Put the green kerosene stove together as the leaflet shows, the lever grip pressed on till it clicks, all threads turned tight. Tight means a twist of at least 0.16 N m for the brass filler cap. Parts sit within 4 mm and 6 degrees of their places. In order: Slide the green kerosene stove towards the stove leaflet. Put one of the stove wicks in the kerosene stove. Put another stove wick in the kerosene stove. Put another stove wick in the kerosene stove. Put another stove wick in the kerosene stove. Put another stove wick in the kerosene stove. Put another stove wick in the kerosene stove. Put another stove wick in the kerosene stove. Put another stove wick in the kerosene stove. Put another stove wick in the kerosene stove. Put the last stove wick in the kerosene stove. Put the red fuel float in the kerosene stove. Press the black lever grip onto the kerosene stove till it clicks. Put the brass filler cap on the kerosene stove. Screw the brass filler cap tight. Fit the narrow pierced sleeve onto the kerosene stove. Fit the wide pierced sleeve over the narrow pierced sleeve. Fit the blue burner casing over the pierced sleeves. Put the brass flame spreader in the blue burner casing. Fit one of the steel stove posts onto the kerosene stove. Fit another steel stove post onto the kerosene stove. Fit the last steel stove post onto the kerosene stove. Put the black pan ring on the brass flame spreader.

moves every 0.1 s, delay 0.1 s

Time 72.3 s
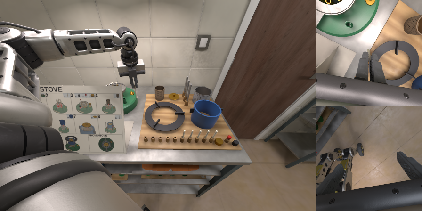C541 R606568222500600500584500446110e604541156 L465569371495599516596500528006e409516320 E533541

L461492538500492500500
L462493539501491501500e507495504
L463494538501491501500e510493505
L464496536501492500500
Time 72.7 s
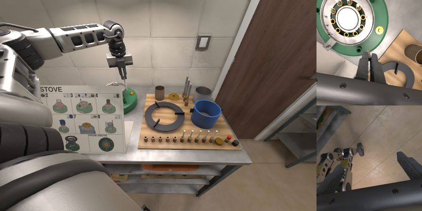C541 R606568222500600500584500446110e604541156 L449566387493599515592500540006e409516321 E533541

L470503530
L479506522
L490505512
hold
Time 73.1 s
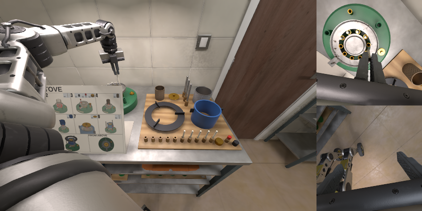C541 R606568222500600500584500446110e604541156 L436566400492599515589500546006e414515324 E533541

hold
hold
hold
hold
L501506500501499501500
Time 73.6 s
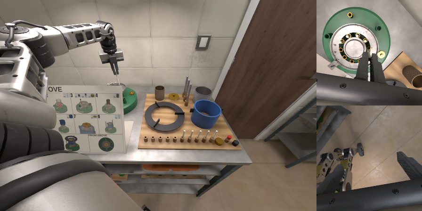C541 R606568222500600500584500446110e604541156 L435567401492598516589500546006e415515324 E533541

L501511501502499502500
L500512500
L500511500
L500517500
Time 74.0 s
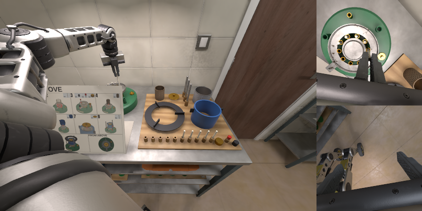C541 R606568222500600500584500446110e604541156 L435570401490598517588501547006e414516324 E533541

L500525500
L500530500
L500529500
L500521500
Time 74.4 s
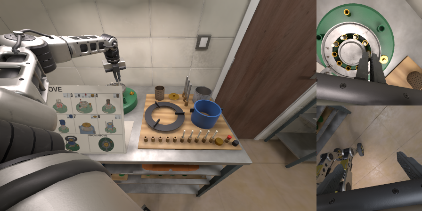C541 R606568222500600500584500446110e604541156 L435580401490598517588501547006e414520324 E533541

L500511500
L500504500
hold
hold
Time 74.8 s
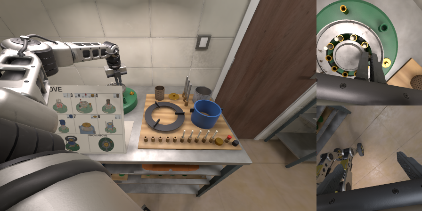C541 R606568222500600500584500446110e604541156 L435586401490598517588500547006e414521325 E533541

L500501500500500500511
hold
hold
hold
